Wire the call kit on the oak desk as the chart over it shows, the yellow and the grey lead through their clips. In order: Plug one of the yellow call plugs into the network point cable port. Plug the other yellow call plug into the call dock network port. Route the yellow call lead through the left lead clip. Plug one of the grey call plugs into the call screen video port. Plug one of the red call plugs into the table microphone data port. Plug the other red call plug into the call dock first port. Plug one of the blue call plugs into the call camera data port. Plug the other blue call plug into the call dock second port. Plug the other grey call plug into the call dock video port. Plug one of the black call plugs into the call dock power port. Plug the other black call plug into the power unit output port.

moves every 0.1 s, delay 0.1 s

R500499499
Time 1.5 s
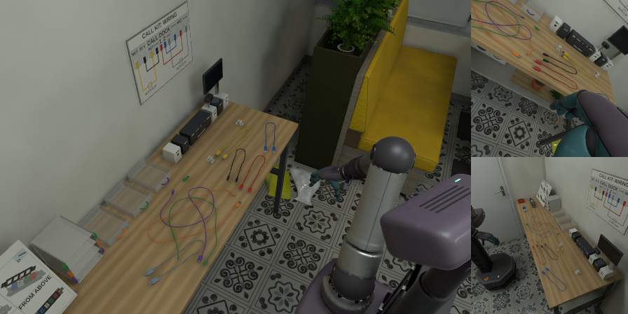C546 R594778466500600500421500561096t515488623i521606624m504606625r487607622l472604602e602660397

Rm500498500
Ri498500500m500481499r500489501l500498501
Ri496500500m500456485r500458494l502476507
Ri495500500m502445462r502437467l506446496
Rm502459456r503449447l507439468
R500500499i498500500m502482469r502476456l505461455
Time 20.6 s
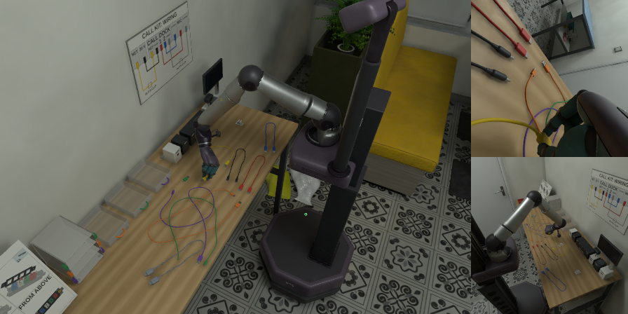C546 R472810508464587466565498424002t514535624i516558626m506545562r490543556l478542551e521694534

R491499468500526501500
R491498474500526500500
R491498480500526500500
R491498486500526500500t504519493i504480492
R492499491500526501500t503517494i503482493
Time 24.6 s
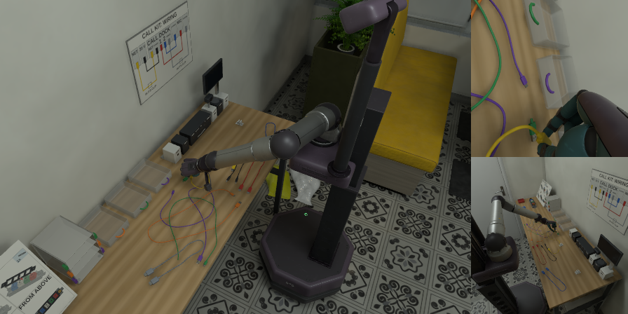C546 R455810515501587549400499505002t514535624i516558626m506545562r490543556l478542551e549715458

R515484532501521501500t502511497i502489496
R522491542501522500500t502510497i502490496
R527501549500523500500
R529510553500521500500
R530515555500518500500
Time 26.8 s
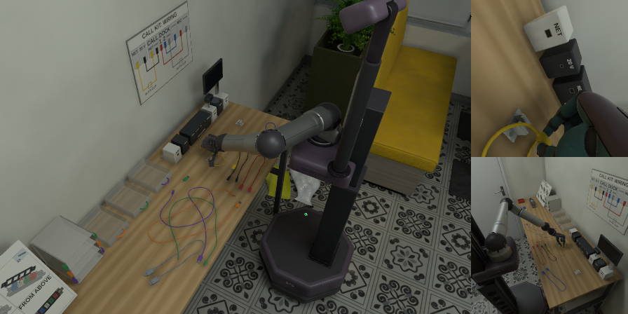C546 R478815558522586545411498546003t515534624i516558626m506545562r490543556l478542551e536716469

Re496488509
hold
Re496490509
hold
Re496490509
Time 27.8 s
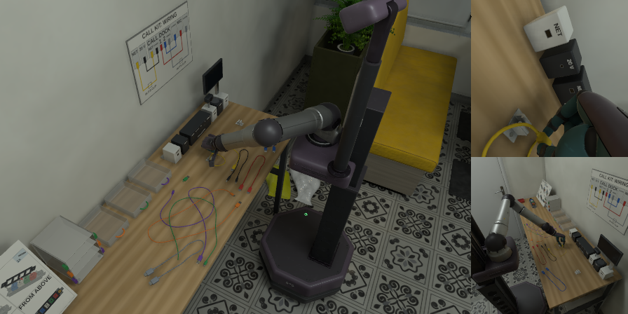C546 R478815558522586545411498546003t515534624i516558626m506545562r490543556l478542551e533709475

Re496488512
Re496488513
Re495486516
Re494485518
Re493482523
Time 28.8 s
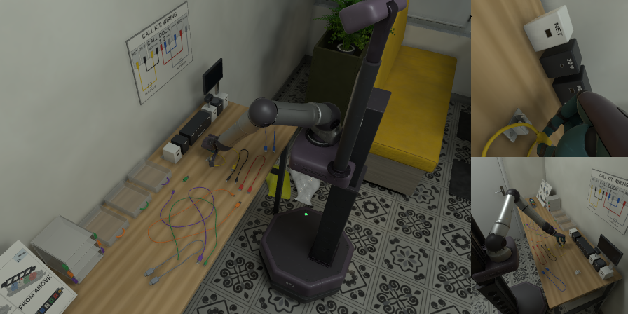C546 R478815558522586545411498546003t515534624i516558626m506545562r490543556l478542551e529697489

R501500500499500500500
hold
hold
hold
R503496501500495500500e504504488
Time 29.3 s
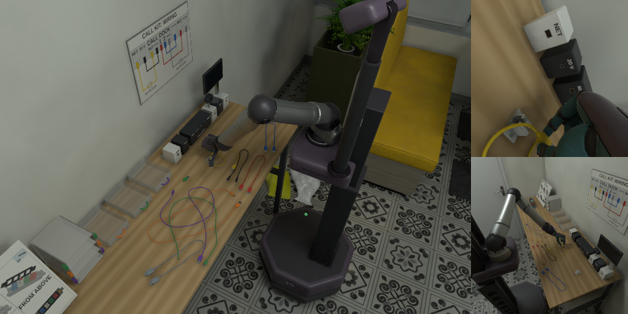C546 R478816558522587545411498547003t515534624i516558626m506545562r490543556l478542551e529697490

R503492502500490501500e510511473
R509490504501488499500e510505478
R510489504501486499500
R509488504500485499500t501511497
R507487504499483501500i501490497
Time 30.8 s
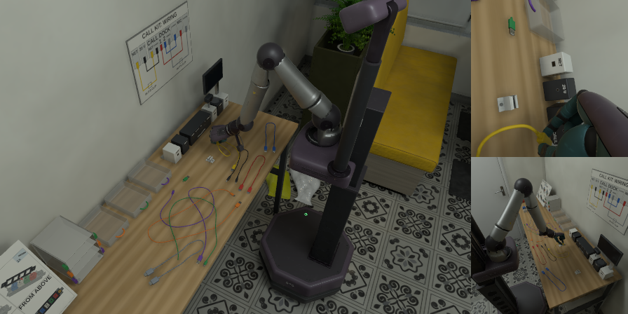C546 R484804562490587549402499482002t514535624i516558626m506545562r490543556l478542551e541673549

R505492506500485500500e549520607
R505492507500483501500e558531605
R506491509500481501500e564538597
R507491510499479501500t506521492e568540584
R507491511499477501500e567538567
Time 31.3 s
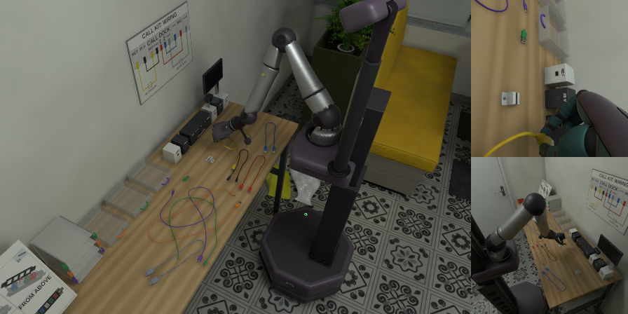C546 R486801564480586546408499460001t512536624i519558626m506545562r490543556l478542551e562683587

R508491511499475501500e561532549
R508492511499474501500t507521492i501478490e553523534
R509492511499474501500e544514522
R508493510500474501500e534508513
R508494509500478501500t507522491i504479491
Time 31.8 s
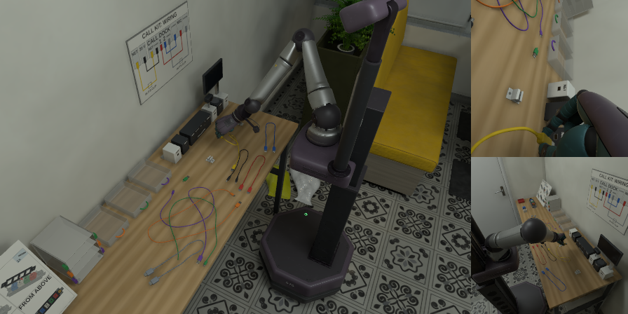C546 R488798568465587536426498432001t515535624i516558626m506545562r490543556l478542551e582691601

R507495507500482500500
R505496505499488500500t503519493i503481493
Rt500512496i501487495
Rt499509497i501490496
hold
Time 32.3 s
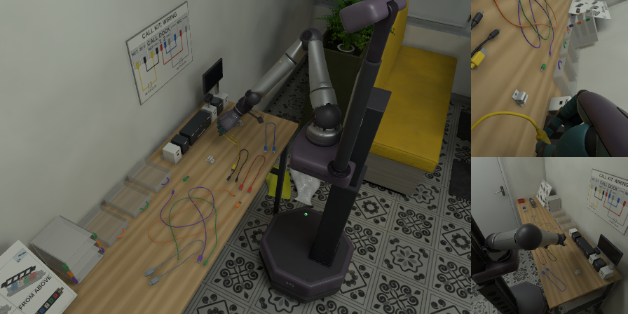C546 R490796570458586528442498419002t517535624i516559626m506545562r490543556l478542551e586691602

hold
Ri502489497
hold
hold
hold
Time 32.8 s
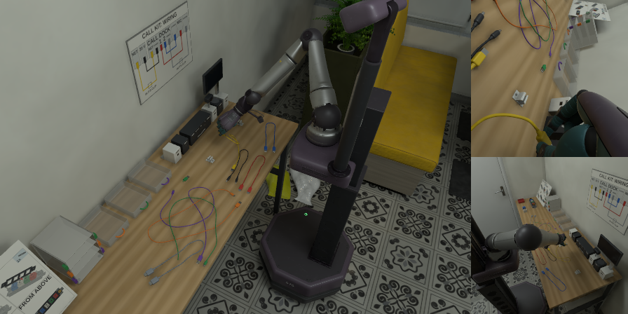C546 R490796570458587527442498419002t516535624i516559626m506545562r490543556l478542551e586691602

R500500499
hold
hold
hold
R502498502500494500500
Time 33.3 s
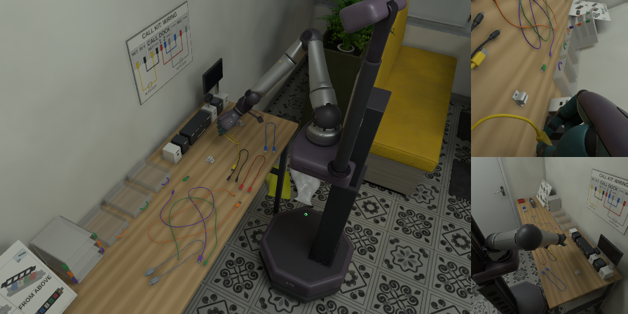C546 R489797570458587527442498419002t516535624i516559626m506545562r490543556l478542551e586691602

R503497504500488500500e498494496
R504497508501481500500e495490494
R504496509500477500500e490487490
R504496510500475500500t499509497e484486488
R504496510500474500500e479486486
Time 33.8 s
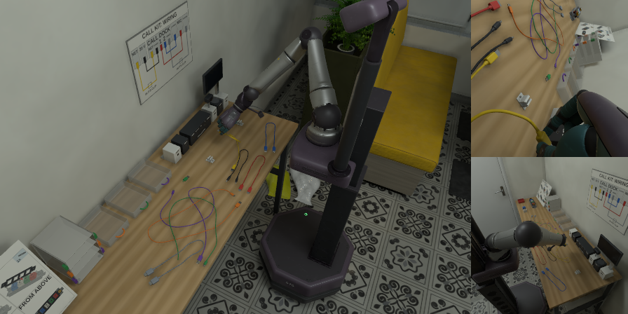C546 R490796572453587517462498408002t516535624i516559626m506545562r490543556l478542551e584688599

R504496511500474500500e475487485
R504496510500474500500e472490485
R504496511500474500500e469492484
R504496510500474500500t501511497i502487496e467494484
R503496510500474500500t501510497i502488496e465497484
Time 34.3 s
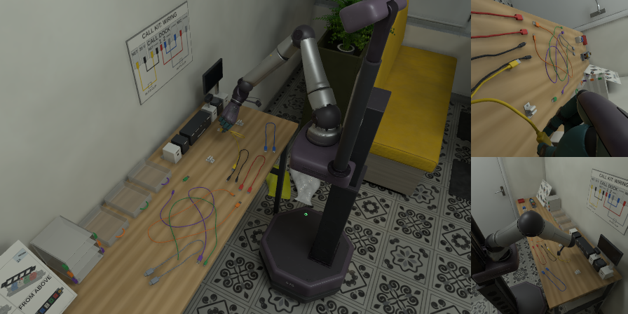C546 R492795576450586500497498400002t515535624i516559626m506545562r490543556l478542551e574684594

R503496510500474500500e465499484
R503496510500474499500t501511497e464502484
R503496510500474499500t501510497i501489496e464504484
R503496510500474499500t501512496i501487495e464506483
R503496510500474500500t501515495i502485494e464508483
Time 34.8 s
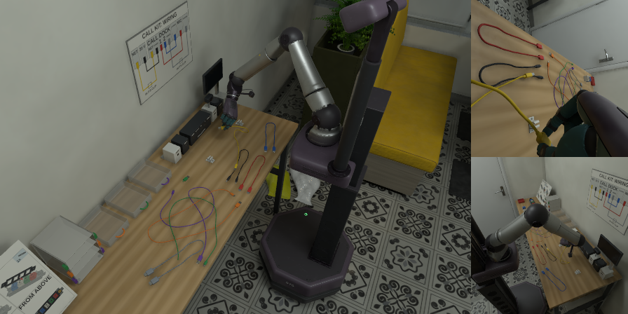C546 R493793579453587482532498405002t515534624i516558626m506545562r490543556l478542551e560684587

R502497509500474500500t502517494i503483493e463510482
R501499508500474500500t502519494i503481493e462513481
R498503504501474500500t502517495i503484494e461516480
R495507499501474500500t502519494i503482493e459519477
R490515490501474500500t502520492i504479491e456524474
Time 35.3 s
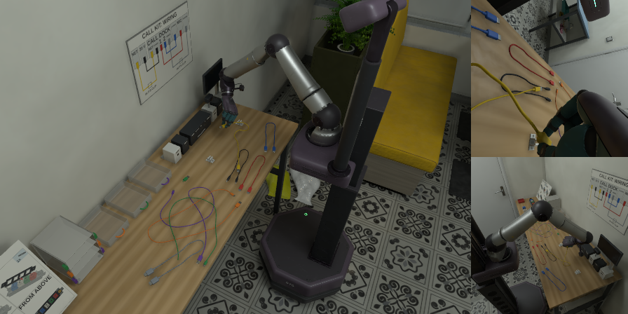C546 R493793582462587467563498422002t515535624i516558626m506545562r490543556l478542551e546689580

R485522482500474500500t501514495i502485494e453529470
R480530473500475500500t502516494i503483493e449536464
R476535465500476500500t502510497i501489496e449540457
R473536459501480500500e452540452
R472533454501485500500t501510497e462535456
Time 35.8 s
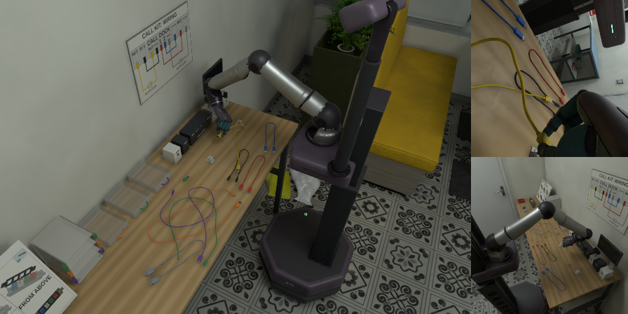C546 R485805571475586457585498447002t515534624i516558626m506545562r490543556l478542551e527702566

R473528451500491500500
R474523449
R476518451
R477513454
R482509462
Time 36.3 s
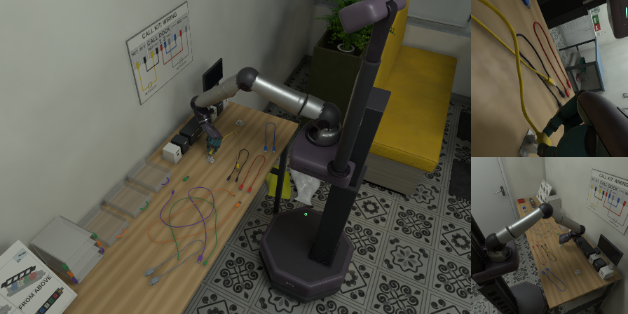C546 R475814552479587455589498454002t514534624i516558626m506545562r490543556l478542551e518711553

R486505471
R492502482
hold
hold
hold
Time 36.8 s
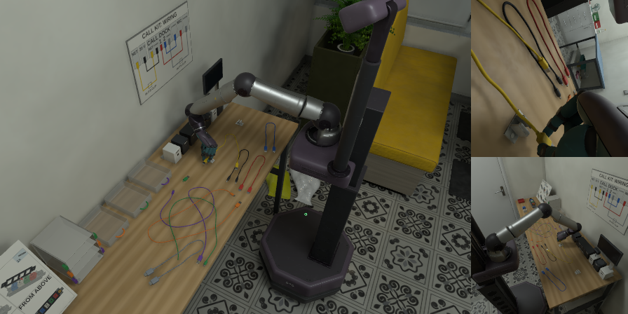C546 R471816544479587455589498454002t514534624i516558626m506545562r490543556l478542551e517713550

hold
hold
hold
R501499501
R502499502
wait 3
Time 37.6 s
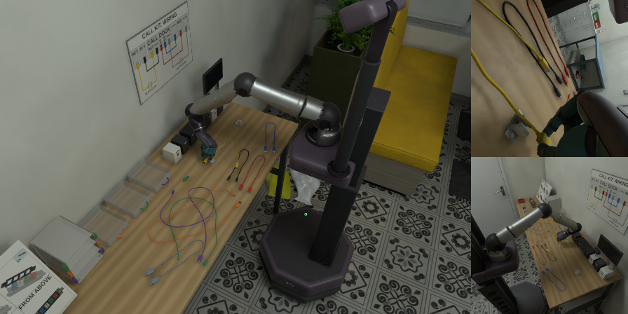C546 R471816544479587455589498454002t514534624i516558626m506545562r490543556l478542551e517713550

R501499500
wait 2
R502500501498502501500t502513496i502487496
R502502501496504503500t502514495i502486495
R503504502495504503500
R502506501
R502508501
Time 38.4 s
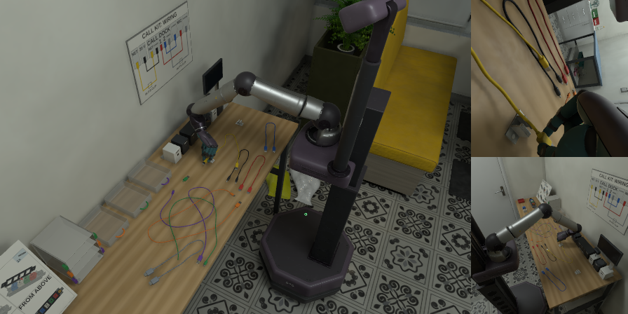C546 R471816545475584452587498451002t515535624i516558626m506545562r490543556l478542551e517713552

R501509500
R501509500
R501508500
R502506500
hold
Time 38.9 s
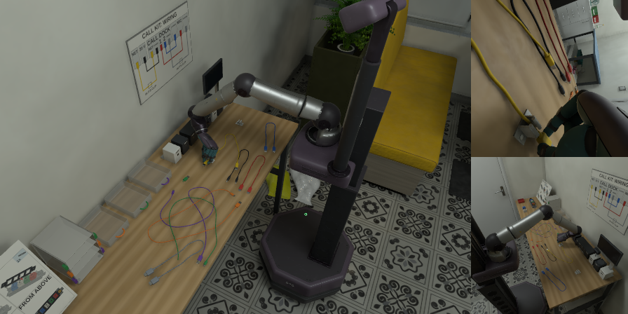C546 R471820544475584452587498451002t515535624i516558626m506545562r490543556l478542551e517716552

hold
hold
hold
R499499498501506500500
R496499496502512499500
R493498493502519498500
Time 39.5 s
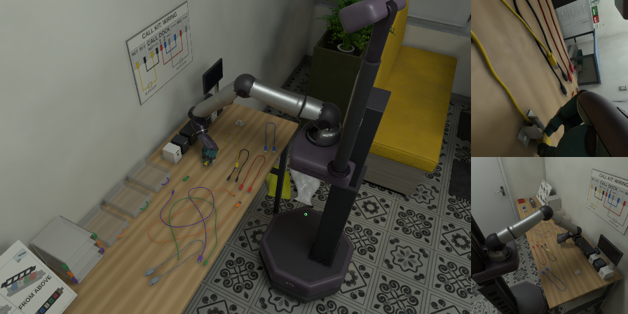C546 R471821544474584453586498448002t515535624i516558626m506545562r490543556l478542551e517715552

R491498491503522498500
R490498490502524498500e505485501
R489498491502525499500
R489498492501525499500
R489496494501525500500
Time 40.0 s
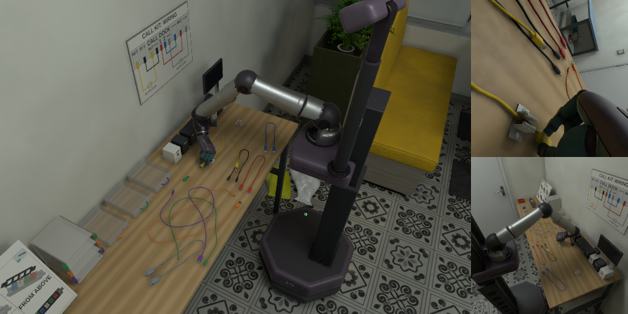C546 R466821541463586465566498425002t515535624i516558626m506545562r490543556l478542551e518709552

R489496494500525500500
R489495495500526500500
R489495496500526500500
R489494498500526500500
R488493498500525500500
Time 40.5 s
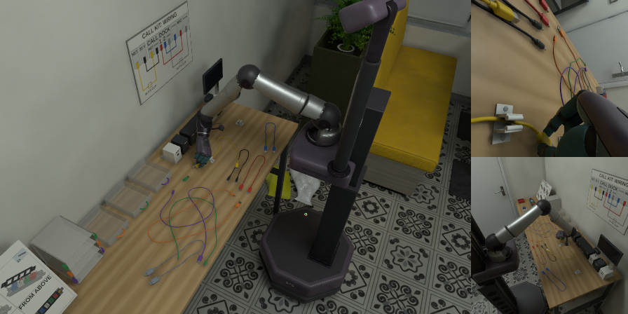C546 R461819539454587480537498407002t515534624i516558626m506545562r490543556l478542551e521703552

R488492499500525501500
R489492500500525501500
R491493502500525501500
R493494505500526500500e509486505
R494494507500526500500
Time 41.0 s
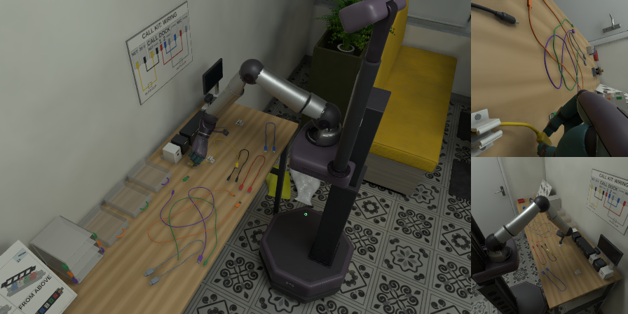C546 R456817540450586497503498400002t515534624i516558626m506545562r490543556l478542551e523697552

R494494509500526500500
R493492509500525500500
R490489511500524500500
R487484513500523500500
R485482513500519501500
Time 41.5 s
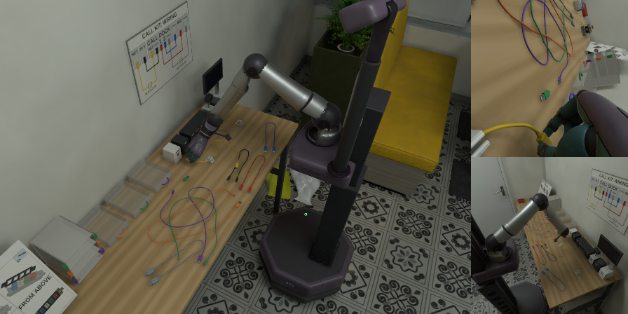C546 R452814544452587514469498405002t515534624i516558626m506545562r490543556l478542551e527692553

R486482511500515501500
R490487507
hold
R498497502
hold
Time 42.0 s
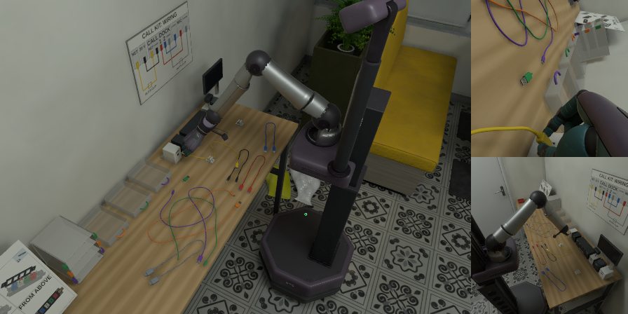C546 R448809548455587521454498411002t514534624i516558626m506545562r490543556l478542551e528689552

hold
hold
R498503496499502498500
R494507492498504496500
R490508492498504495500
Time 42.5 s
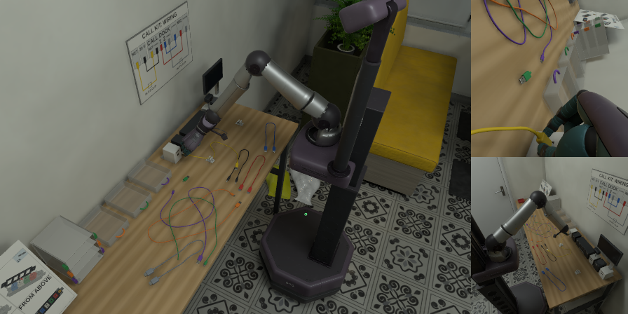C546 R447810547456587522453498412002t514534624i516558626m506545562r490543556l478542551e527690551

R490506495498503496500
R492502499499502498500
hold
hold
R501500500
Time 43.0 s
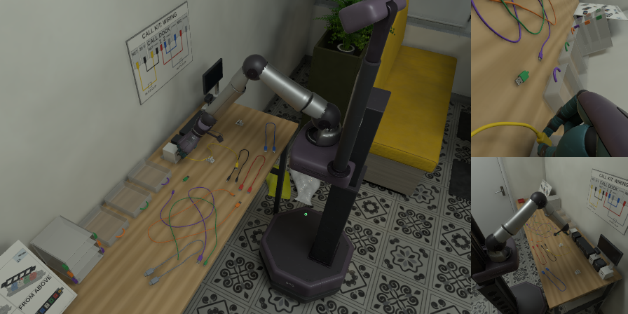C546 R444812546460589521450499413002t514534624i516558626m506545562r490543556l478542551e525692549

hold
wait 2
R500499501500499501500
R499499502501499502500
R497499503501499503500
R496499503
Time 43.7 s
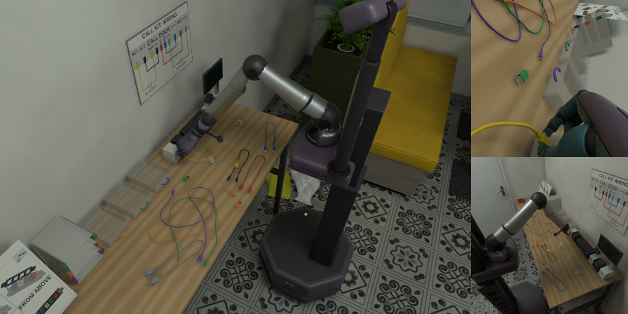C546 R443812546459588522451498413002t514534624i516558626m506545562r490543556l478542551e525693550

hold
hold
hold
R500499501500500500500
hold
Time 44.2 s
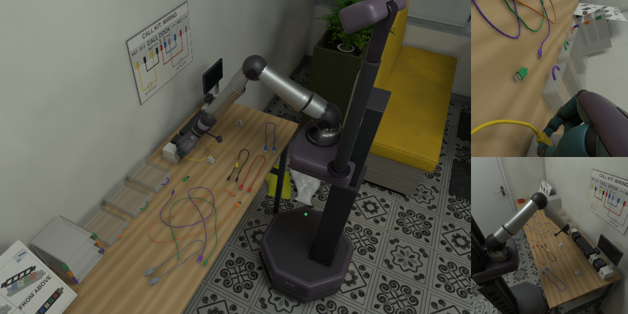C546 R442812546458588522451498413002t515534624i516558626m506545562r490543556l478542551e525693550

Rt502516495i503484494
Rt502519494i503481493
Rt502524491i504476490
R499499502501497500500t503527489i505473487
R497499504503494499500t503530486i506470484
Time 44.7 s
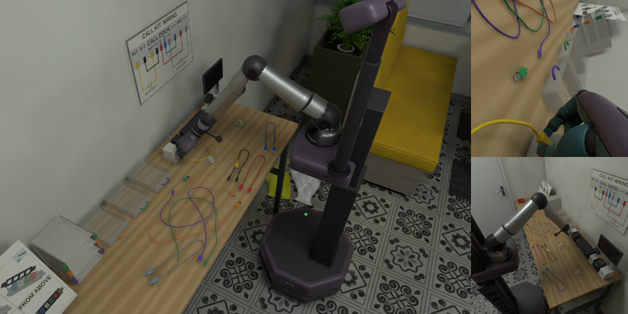C546 R442812546458588522452498413002t515535624i517557626m506545562r490543556l478542551e525693550

R494499505504492498500t504532485i506469483
R493499506504491498500
R492499507504492498500t503531486i506470484
R493500507504493498500
R494499506503495499500
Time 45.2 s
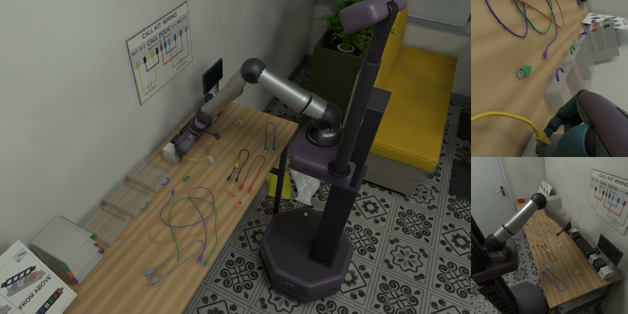C546 R441812547458588521462504408001t518535624i516557625m506545562r490543556l478542551e523695547

Rt500531485
R496499506
hold
Rt497530486i506469484
hold
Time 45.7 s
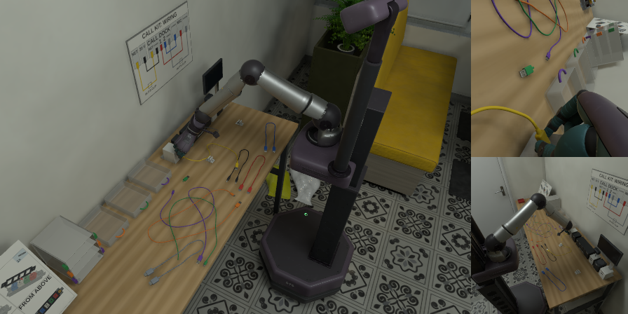C546 R440812547458588521464505407001t519536624i516558626m506545562r490543556l478542551e522696546

R496500506501500501500
R497499506502497500500
R498499506504494499500
R498499506505493498500i506468483
R498499506504493499500
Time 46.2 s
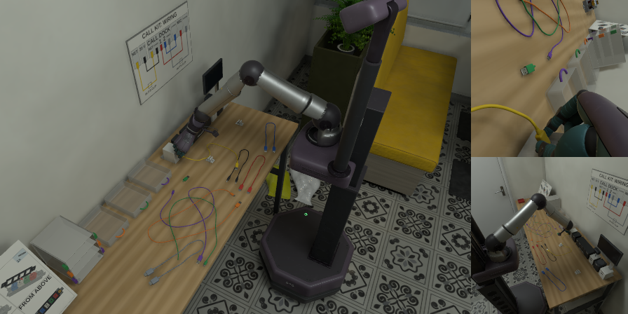C546 R440812548458588521469508405001t518536624i516558626m506545562r490543556l478542551e522697545

R498499506502497500500
R497499505500501501500t496530486
R498499505500502501500
R498499505501501500500
hold
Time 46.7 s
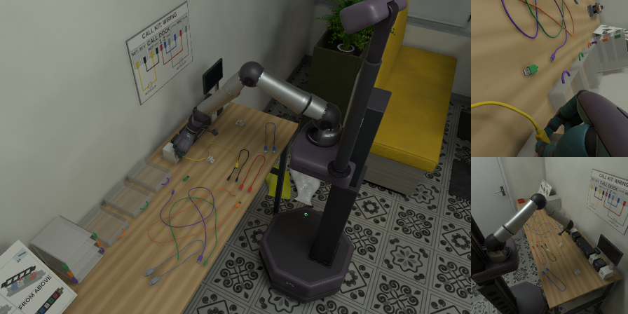C546 R440812548458588521471509405001t518536624i516558626m506545562r490543556l478542551e521697544

hold
hold
R498499506501500501500
Rt495530486i506467482
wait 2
R500499504500502501500
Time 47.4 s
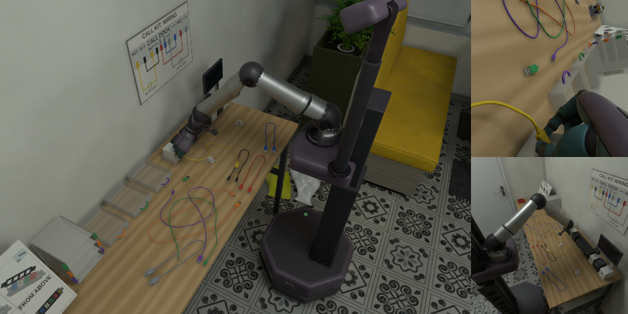C546 R440812548458588521471509405001t518536624i517558626m506545562r490543556l478542551e521697544

R501499502499505501500
R503499500498506502500t494529486
R503499499498507502500
hold
R503499500499503501500
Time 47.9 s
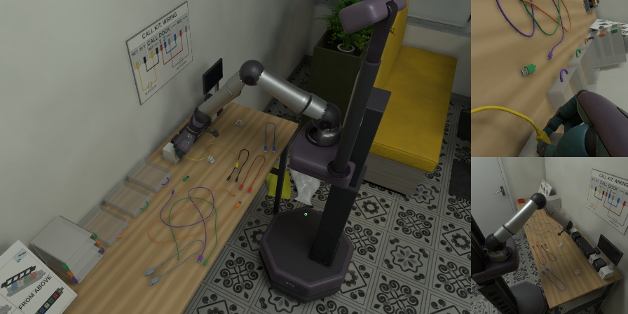C546 R440812548458588522465506407001t516535624i517558626m506545562r490543556l478542551e522695545

hold
hold
hold
Rt497523491i504474488
Rt499508498i501491497
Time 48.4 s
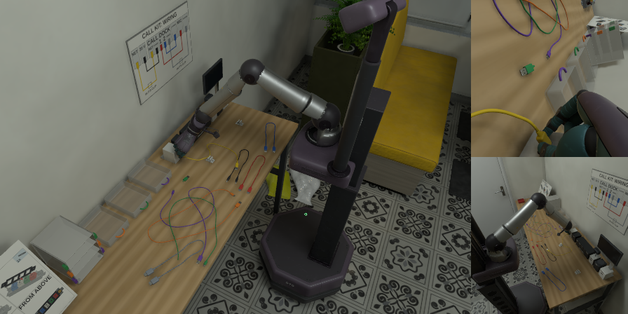C546 R440812548458588522463506407002t515535624i516558626m506545562r490543556l478542551e523695546

Rt500499500i500501500
Rt500497500i500503500
R501499500t500496500i500505500
Rt500494500i499506499m500499505r500498504l500499504
Rt500496500m500499504r500499504l500499503
Rt500498500i499502500m500499508r500498507l501498506
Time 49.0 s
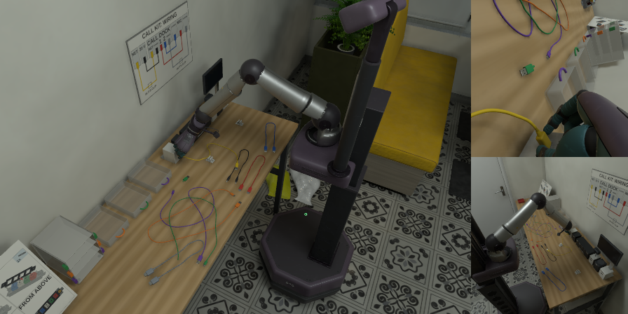C546 R440812548458588522464506407010t515529624i516564625m506544565r490542558l478541553e523695546

Rm500500505r500499504l500500503
Ri500499500r500500504l500501503
Rm500500502r500500502l500500502
Rm500500502r500500502
Rm500500502r500500502
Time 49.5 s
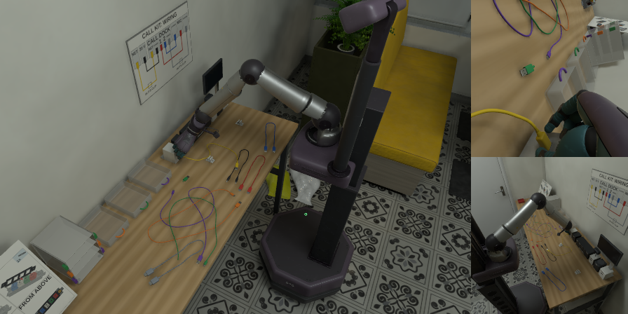C546 R440812548458588522464506407011t515528624i515565625m506544572r490541565l478540558e523695545

Rm500500502r500500502l501500501
Rm500500502r500499501l501500501
R502497500t500499500i500501500
R504489499l500499501e504493502
R507480497
R515471493499502501500
R523467489497504503500
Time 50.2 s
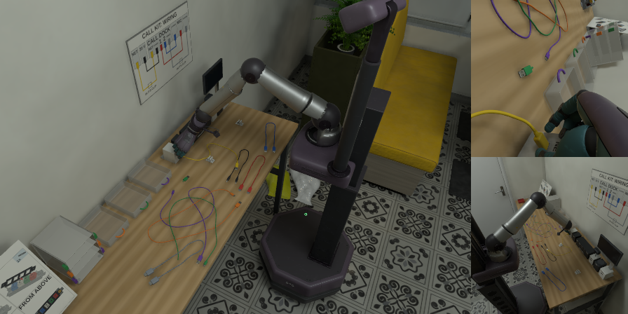C546 R441809547458588522464506407013t515527624i516566625m507544574r490540566l478539560e525691546

R535468485496504504500
R544472484495501505500
R546481488496494504500
R542489493497486503500
R535496499498479501500
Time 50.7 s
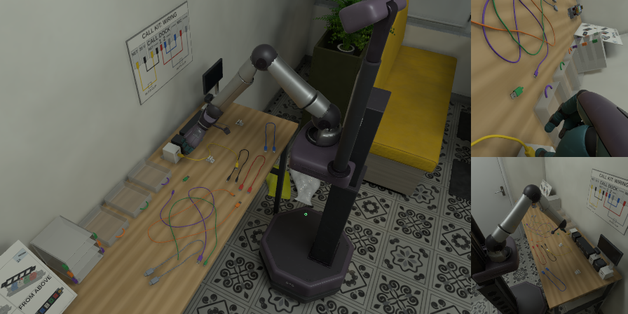C546 R455798542453587518463499407013t515527624i516566625m507544574r490540566l478539560e535678549

R530500501499476500500
R528502503499475499500
R527502504500475499500
R526502504500475500500
R525502504500475500500
